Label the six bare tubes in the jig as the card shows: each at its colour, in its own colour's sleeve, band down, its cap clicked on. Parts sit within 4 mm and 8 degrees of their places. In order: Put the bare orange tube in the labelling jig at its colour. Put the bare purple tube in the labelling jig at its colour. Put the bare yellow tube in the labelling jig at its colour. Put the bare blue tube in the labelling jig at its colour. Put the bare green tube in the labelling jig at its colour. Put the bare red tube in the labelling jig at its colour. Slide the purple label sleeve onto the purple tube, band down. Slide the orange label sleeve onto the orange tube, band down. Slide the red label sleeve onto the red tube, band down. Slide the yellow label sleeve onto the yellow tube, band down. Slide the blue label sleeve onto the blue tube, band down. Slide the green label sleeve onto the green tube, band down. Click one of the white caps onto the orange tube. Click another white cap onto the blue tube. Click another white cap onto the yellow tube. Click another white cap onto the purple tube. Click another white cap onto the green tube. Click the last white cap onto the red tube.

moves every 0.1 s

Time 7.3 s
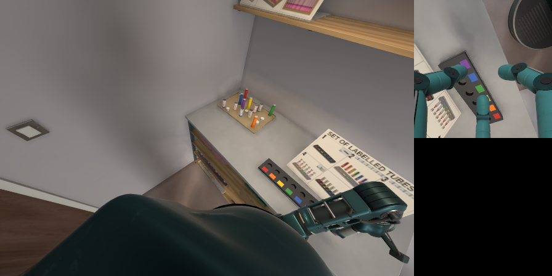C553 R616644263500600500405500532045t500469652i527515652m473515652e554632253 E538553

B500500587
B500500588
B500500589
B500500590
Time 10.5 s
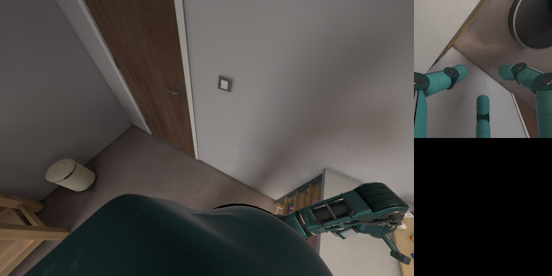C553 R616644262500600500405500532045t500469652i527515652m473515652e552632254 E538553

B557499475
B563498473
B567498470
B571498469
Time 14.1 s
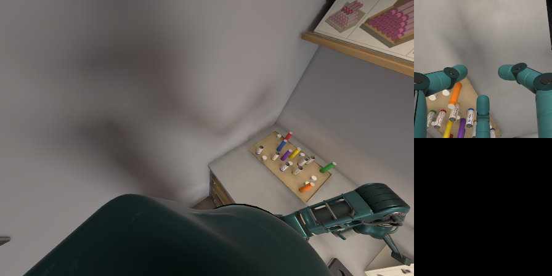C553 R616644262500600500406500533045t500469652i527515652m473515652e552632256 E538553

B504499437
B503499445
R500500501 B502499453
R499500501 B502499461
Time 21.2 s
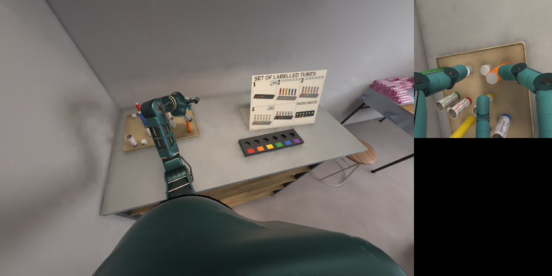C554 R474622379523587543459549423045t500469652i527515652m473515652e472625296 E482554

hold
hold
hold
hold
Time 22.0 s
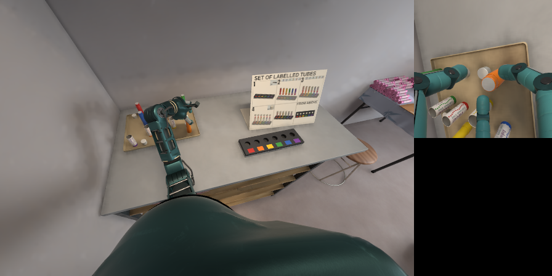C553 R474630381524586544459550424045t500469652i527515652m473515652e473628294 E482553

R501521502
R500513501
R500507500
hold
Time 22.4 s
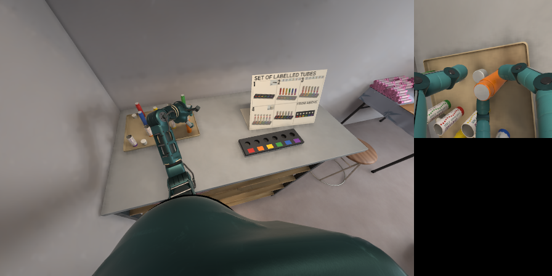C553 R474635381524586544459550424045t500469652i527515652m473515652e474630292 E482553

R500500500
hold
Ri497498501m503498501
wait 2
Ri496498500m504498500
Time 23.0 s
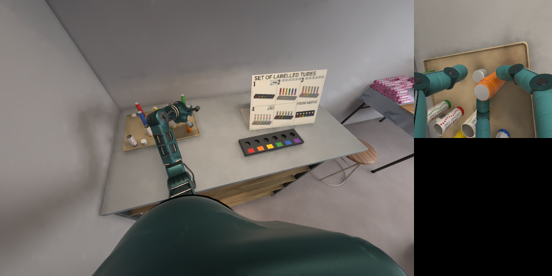C553 R474635381524586544459550424041t500469652i524514653m476514653e474630292 E482553

Ri496497500m504497500
Ri495497500m505497500
Ri495497499m505497499
hold
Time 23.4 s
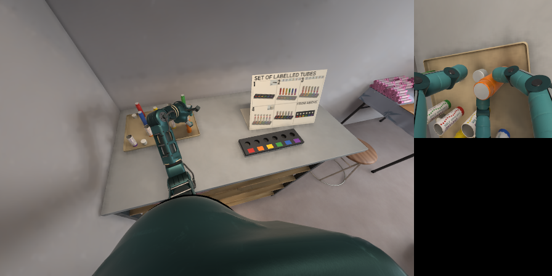C553 R474635381524586544459550424034t500469652i519511653m481511653e474630292 E482553

Ri496498499m504498499
Ri494497498m506497498
Ri493496497m507496497
hold
Ri493496497m507496497
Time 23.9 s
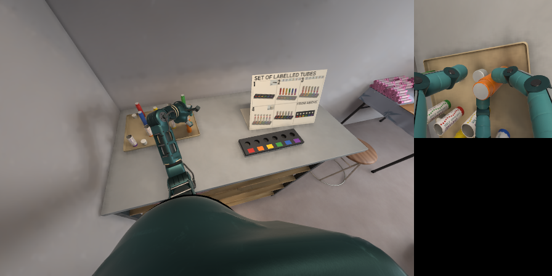C553 R474635381524586544459550424033t500469652i518511653m481511653e474630291 E482553

R500498500
R502491499
R506483498500501500500
R519479495500503500500
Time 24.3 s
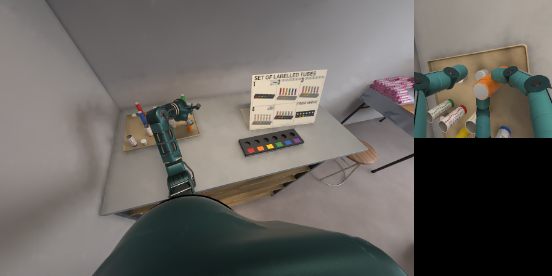C553 R476630381525586544458550424032t500469652i518511653m482511653e474629293 E482553

R533480492500506500500
R545486489500509500500
R551492487500510500500
R554497486500511500500
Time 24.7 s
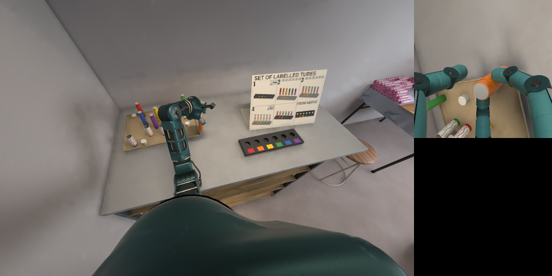C553 R494625376529586541449550430032t500469652i518511653m482511653e479630294 E482553

R554498486500511500500
R553498486499511500500
R553497486499511499500
R553498486500511499500
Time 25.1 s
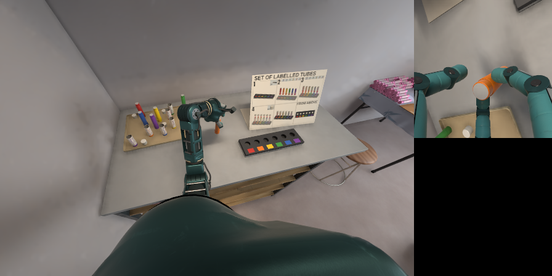C553 R517624369535587535439550438032t500469652i518511653m482511653e488631294 E482553

R553498486500511500500
R553497486500511500500
R553497486500511500500
R553498487500511499500
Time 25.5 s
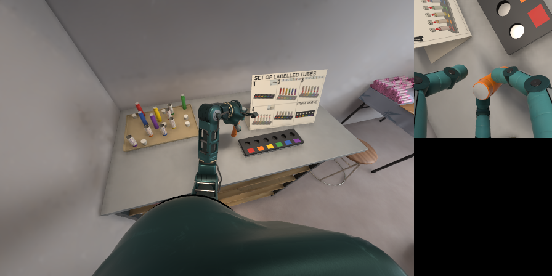C553 R539623363540587530430550449032t500469652i518511653m482511653e498631294 E482553

R553497487500511499500
R552497486500511500500
R550498486500510500500
R544500489500509500500
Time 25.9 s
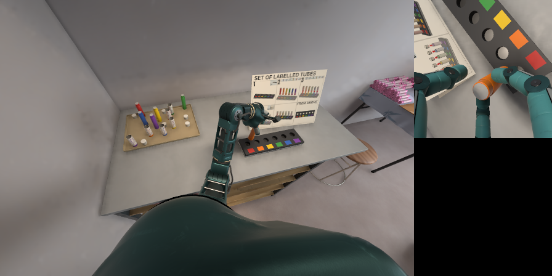C553 R560623357544587523423550460032t500469652i518511653m482511653e508630294 E482553

R535501491500507499500
R521506494
R509510497
R502508499
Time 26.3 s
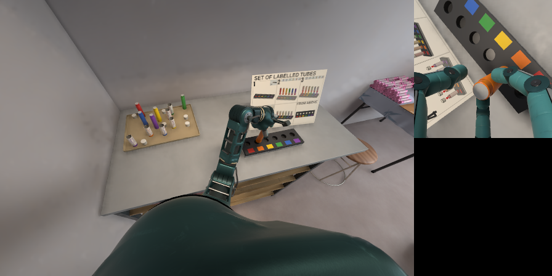C553 R568625355545587521422550463032t500469652i518511653m482511653e512630292 E482553

hold
hold
R498500503
R498500505
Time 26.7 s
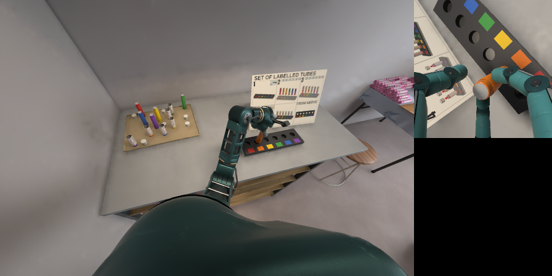C553 R568626356545587521422550463032t500469652i518511653m482511653e512630292 E482553

R498501505
R499504502500501500500
R500507500
R500509499
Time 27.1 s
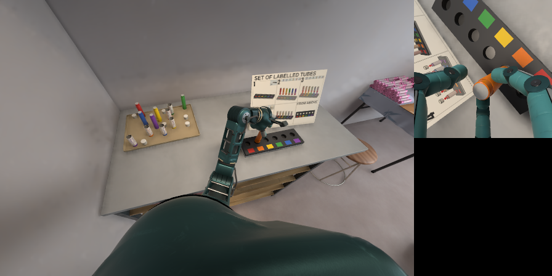C553 R568628357546587521421550464032t500469652i518511653m482511653e511630292 E482553

R500509499
R500508500
R500507500
R500507500
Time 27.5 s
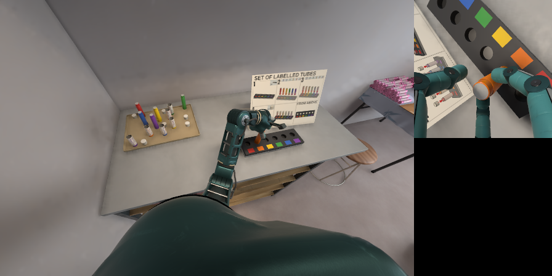C553 R568631357546587521421550464032t500469652i518511653m482511653e510632290 E482553

R500507500
R500506500
R500504500
hold
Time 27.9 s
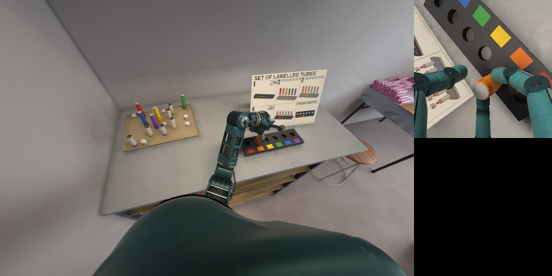C553 R568633357546587521421550464032t500469652i518511653m482511653e510633289 E482553

hold
Ri499500500m501500500
hold
Rt500499500i501500500m499500500
Rt500498500i501501500m499501500
Rt500497500i502501500m498501500
R500499500t500496500i503502500m497501500
R498491499i503502500m497502500
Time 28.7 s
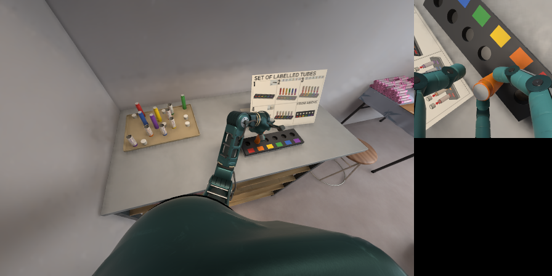C553 R568633357546587520421550464038t500466653i521512653m479512653e510633289 E482553

R494482498500499500500t500499500i506503499m494503499
R480478495500497499500t500502500i506503499m494503499
R466480492501495499500t500504500
R453486488501493498500t500504500m498501500
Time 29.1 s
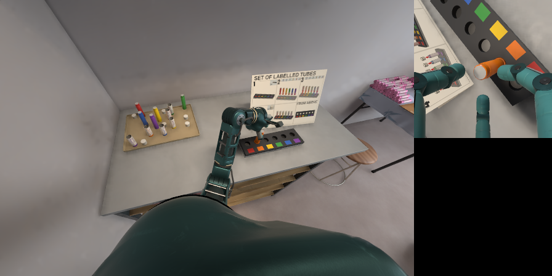C554 R560625355546586523423551461047t500466653i527515652m473515652e507632291 E482553

R448492486501492498500
R446497485501492498500
R446499485501492498500
R446499486501492498500
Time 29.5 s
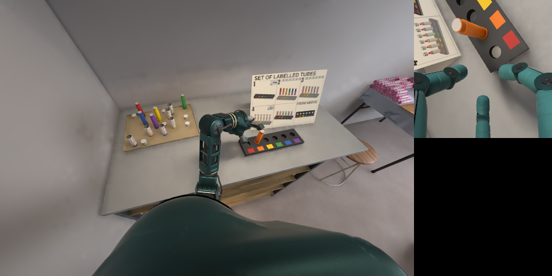C553 R538623349546584530430555454046t500469652i528516652m473516653e497637285 E482553

R446499486501491498500
R445498488501491498500
R445498491501492499500
R444499496501492499500
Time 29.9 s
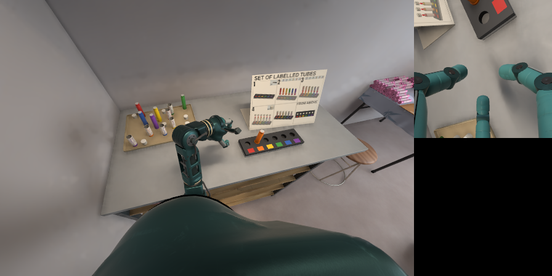C553 R516622345544582537438558447046t500469652i528516652m473516653e487640278 E482553

R444499502501492499500
R445499509502492498500
R446498514502491498500
R448498520502491499500
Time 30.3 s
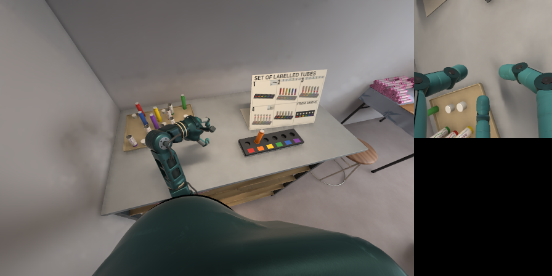C553 R493621348542579544447561441046t500469652i528516652m473516653e477639277 E482553

R450499524502491499500
R452499527502491499500
R452499527502491499500
R452498527502492499500
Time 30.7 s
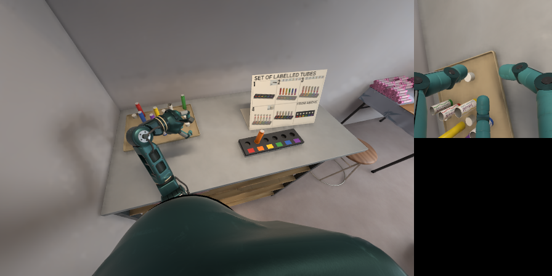C553 R472621359538577551455564437046t500469652i528516652m473516653e469635281 E482553

R452499527503491499500
R452499528503491499500
R452499528503491500500
R452498528503491500500
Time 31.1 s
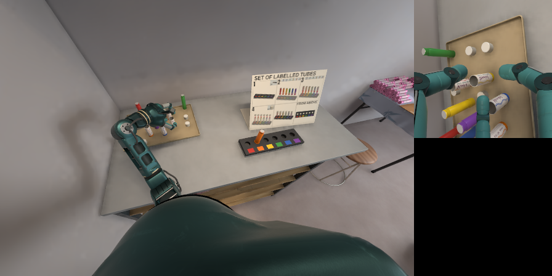C553 R452620371533575558464567435046t500469652i528516652m473516653e460629285 E482553

R453499527503491499500
R453499527502491499500
R454499526502491500500
R460500523503492500500
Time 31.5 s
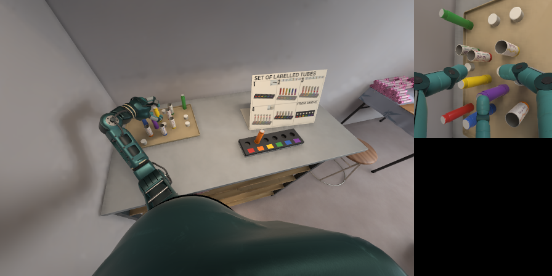C553 R433620382527572564473569433046t500469652i528516652m473516653e452620290 E482553

R469502519502494500500
R481507512
R492509505501498501500
R498508501
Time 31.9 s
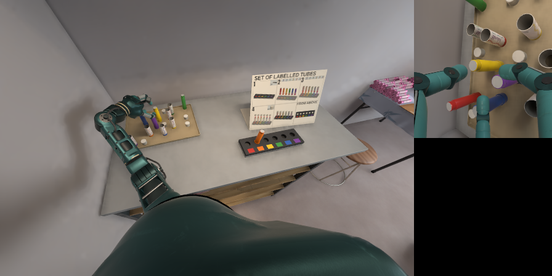C554 R424622388523571566477570433046t500469652i528516652m473516653e448616292 E482553

hold
hold
hold
R501509501500501499500
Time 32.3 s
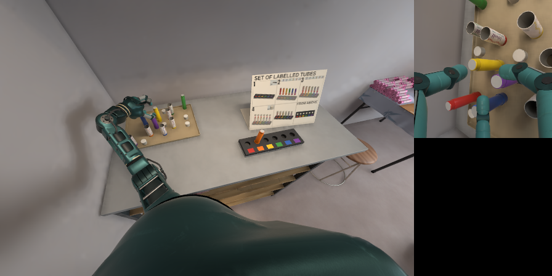C553 R423623388523571567477571433046t500469652i528516652m473516653e449616292 E482553

R502518502
R501524502
R501523502
R501518501
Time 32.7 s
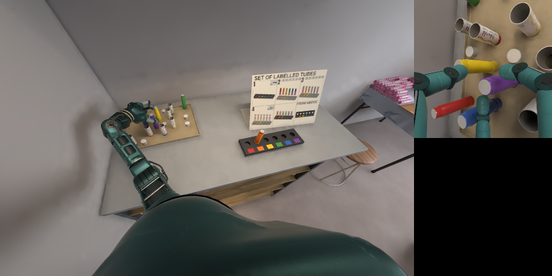C553 R424632389524571567477571433046t500469652i528516652m473516653e450618291 E482553

R501511501
R500505500
hold
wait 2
Ri497498501m503498501
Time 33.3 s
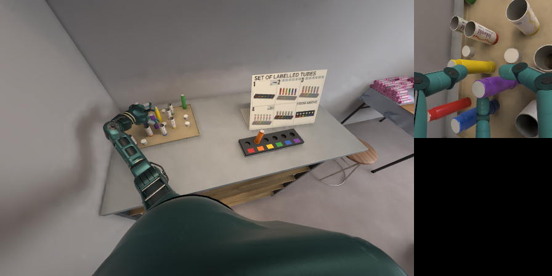C553 R424634389524571567477571433046t500469652i528516652m473516653e450618291 E482553

hold
hold
Ri496498500m504498500
Ri496498500m505497500
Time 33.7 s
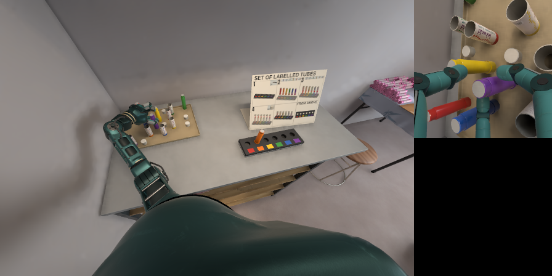C553 R424634389524571567477571433041t500469653i524514653m476514654e450618291 E482553

Ri496498500
Ri496497500m505497499
Ri495497499
hold
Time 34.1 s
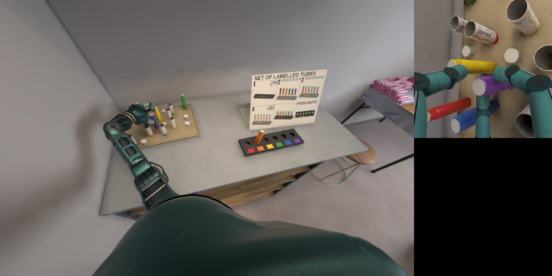C553 R424634389524571567477571433034t500469653i520512653m481511653e450618291 E482553

Ri495497499m504498499
Ri494496498m506497498
Ri493496497m507496497
R500498500
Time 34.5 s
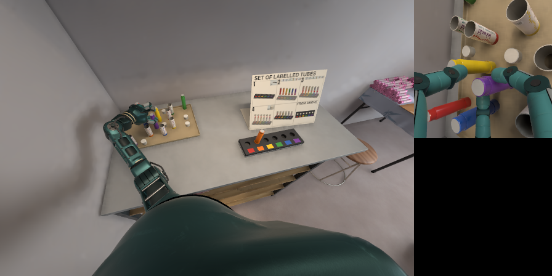C553 R424634389524571567477571433033t500469653i518511653m481511653e450618291 E482553

R500490500m507496497
R501479500
R506466500500501500500
R512457499500503500500
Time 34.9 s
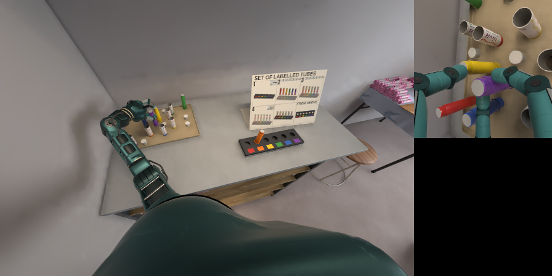C553 R425627389524571566477571433033t500469653i518511653m481511653e450617292 E482553

R524456498500504500500
R537464497500505500500
R549478496500507500500
R554490496500508500500
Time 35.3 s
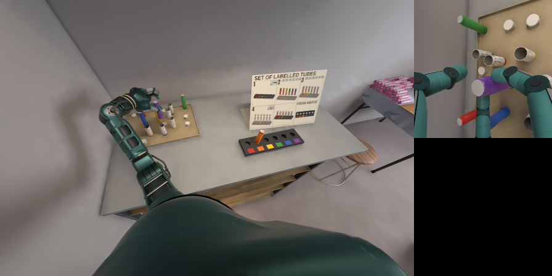C553 R439612387528571565472571435033t500469653i518511653m481511653e453617294 E482553

R556498495500508500500
R556502495500507500500
R556504495500507500500
R556504495500508499500
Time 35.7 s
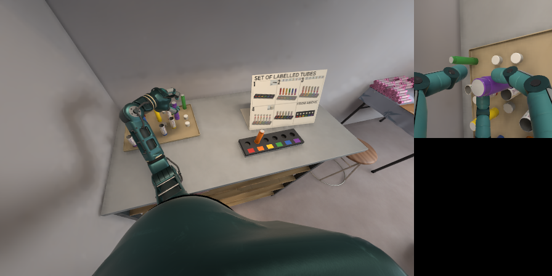C553 R462612385534571562465571438033t500469653i518511653m481511653e463624294 E482553

R556504495500508499500
R556504495500508500500
R556504495500508500500
R556503495500507500500
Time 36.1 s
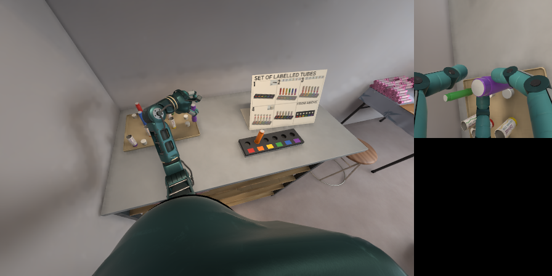C553 R486614383541571557458570442033t500469653i518511653m481511653e473629293 E482553

R556503495500507499500
R556504495500508499500
R556504495500508500500
R556504495500507500500
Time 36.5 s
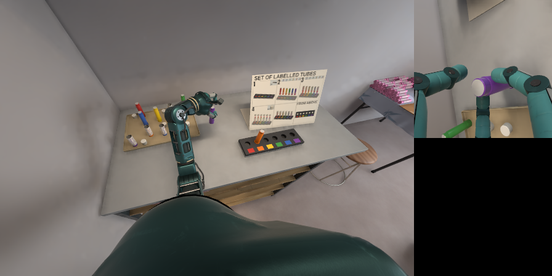C553 R506615380547571553454571447033t500469653i518511653m481511653e484631293 E482553

R556504495500507500500
R556503495500508500500
R556503495500508499500
R555504495500507499500
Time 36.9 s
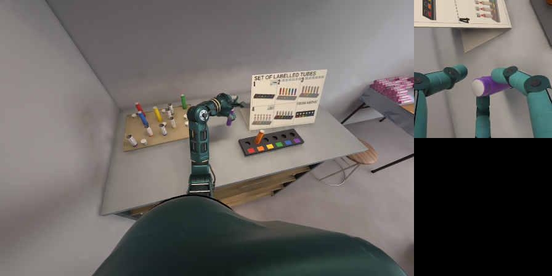C553 R530617378552571548448570452033t500469653i518511653m481511653e493632293 E482553

R556504495500507500500
R556504495500507500500
R556503495500508500500
R555503495500508499500
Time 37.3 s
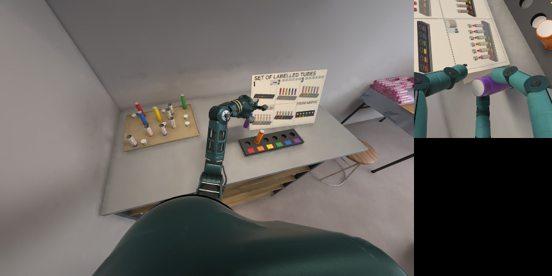C553 R556619375557571541443570458033t500469653i518511653m481511653e503631293 E482553

R556503495500507499500
R556504495501507500500
R556503495501507500500
R556504495500507500500
